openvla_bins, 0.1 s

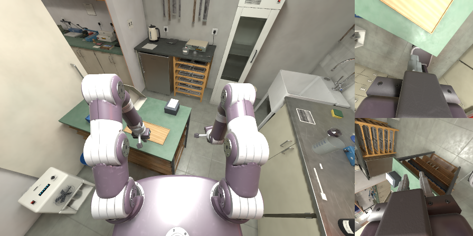R 202 94 844, 2 -3 100, 23 97 3, 30. L -207 140 791, 1 53 85, 100 2 -2, 0. Base. Head 0 52. Camera 1794, 0 -62 -78

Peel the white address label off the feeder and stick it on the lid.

129 128 128 128 128 128 81 129 128 128 128 128 128 0 133 115 136 128 128
